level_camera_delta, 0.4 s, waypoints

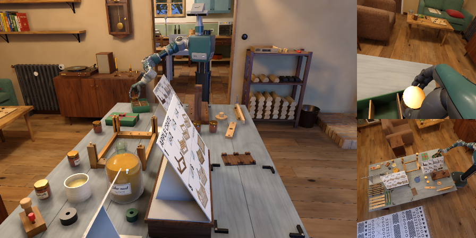R -348 579 1762, -15 91 -38, -93 0 37, 42, tips 15 18 124, 24 75 126, 6 75 125, -10 43 56, -22 42 51. Base. Camera 656, -1 40 92, 100 1 0

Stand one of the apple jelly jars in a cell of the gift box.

R500504500500500500485t502520496i499489498m501491497r500500500l501499501 B500500500
